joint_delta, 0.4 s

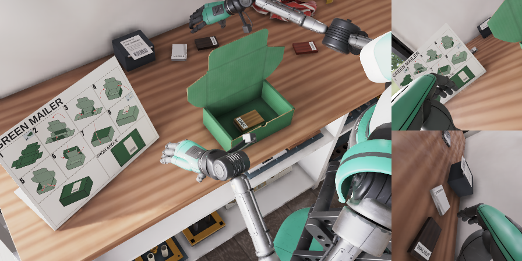R joints 62 36 -32 56 55 -51 -52, 728 -379 932, 38 -33 -86, 74 66 7, 96, tips 15 -12 123, 21 106 124, 4 106 126, -13 107 122, -28 105 102. L joints 17 52 0 131 47 -75 20, 483 248 1008, 24 -5 -97, -94 25 -24, 79, tips 15 0 124, 21 -94 125, 4 -94 125, -12 -95 122, -28 -96 107. Torso joints 260. Base. Camera 177 779 1924, 29 -55 -78, -89 -46 -1

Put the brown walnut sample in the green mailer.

R471471501444508565458500t500500501i500500500m500500500r500500500l500500500 L500500500500500500500501t500500500i500500500m500500500r500500500l500500500 B500500500
